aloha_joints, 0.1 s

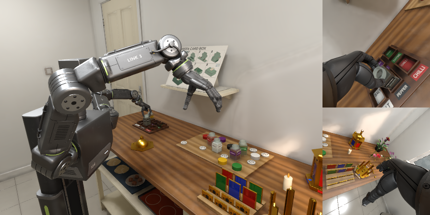R joints 151 15 -130 65 126 -73 36, 567 -107 1299, 0 0 -100, 100 0 0, 81, tips 13 -10 103, 18 89 104, 3 90 105, -11 90 102, -24 88 86. L joints 71 134 -91 79 121 -44 -24, 105 759 964, 0 0 -100, -77 -64 1, 30, tips 13 -16 104, 20 -58 106, 6 -58 105, -9 -36 47, -18 -35 43. Torso joints 671. Base. Camera 597 -741 1491, -23 93 -29, 97 22 -5
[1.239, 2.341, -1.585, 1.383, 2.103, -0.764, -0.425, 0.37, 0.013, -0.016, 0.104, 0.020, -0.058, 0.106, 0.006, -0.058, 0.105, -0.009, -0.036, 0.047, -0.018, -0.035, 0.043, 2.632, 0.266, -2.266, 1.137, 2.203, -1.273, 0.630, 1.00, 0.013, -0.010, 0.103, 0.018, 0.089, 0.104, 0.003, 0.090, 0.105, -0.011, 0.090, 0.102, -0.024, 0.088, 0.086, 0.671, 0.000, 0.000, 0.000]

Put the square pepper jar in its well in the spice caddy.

[1.248, 2.340, -1.603, 1.388, 2.100, -0.751, -0.426, 0.19, 0.015, -0.031, 0.101, 0.019, -0.050, 0.104, 0.005, -0.051, 0.103, -0.009, -0.036, 0.046, -0.018, -0.035, 0.043, 2.632, 0.267, -2.266, 1.138, 2.203, -1.272, 0.630, 1.00, 0.013, -0.010, 0.103, 0.018, 0.089, 0.104, 0.003, 0.090, 0.105, -0.011, 0.090, 0.102, -0.024, 0.088, 0.086, 0.671, 0.000, 0.000, 0.000]
